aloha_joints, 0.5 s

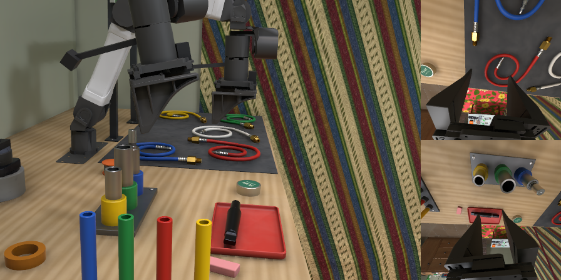R joints 44 13 78 79 96 27, 295 -74 169, 20 4 -98, -28 96 -2, 45. L joints 1 23 78 78 91 -1, 396 296 114, 1 1 -100, 3 100 1, 75. Camera 439 -721 315, -5 97 -25, 100 6 4
[0.021, 0.408, 1.357, 1.363, 1.585, -0.013, 1.00, 0.763, 0.221, 1.368, 1.383, 1.681, 0.469, 0.60]

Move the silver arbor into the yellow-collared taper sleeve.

[0.021, 0.408, 1.357, 1.363, 1.585, -0.013, 1.00, 1.030, 0.252, 1.360, 1.296, 1.789, 0.571, 0.61]
